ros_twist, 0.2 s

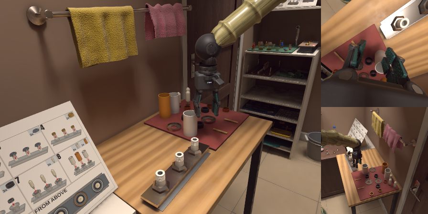R 694 -131 971, 0 0 -100, 82 58 0, 54. Camera 444 556 1315, 50 -76 -41, -85 -53 -6

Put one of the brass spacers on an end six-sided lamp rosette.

twist: {linear: {x: 0.005, y: -0.237, z: -0.012}, angular: {x: 0.00, y: 0.01, z: 0.35}}
gripper: {position: 0.053}
